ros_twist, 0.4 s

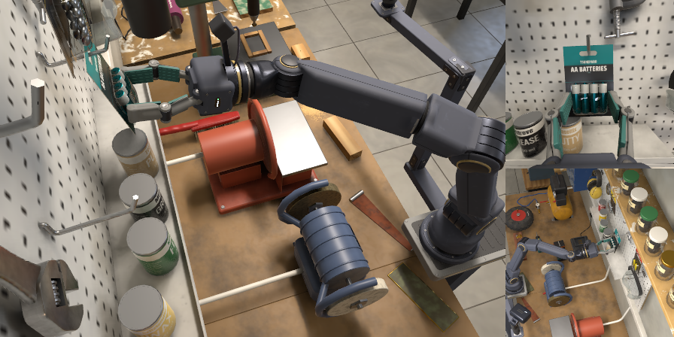R 693 -163 1525, 98 0 18, 0 -100 0, 60. Camera 638 271 1929, -13 -54 -83, -95 30 -4

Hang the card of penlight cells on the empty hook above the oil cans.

twist: {linear: {x: -0.075, y: -0.003, z: 0.033}, angular: {x: 0.00, y: 0.67, z: 0.00}}
gripper: {position: 0.051}
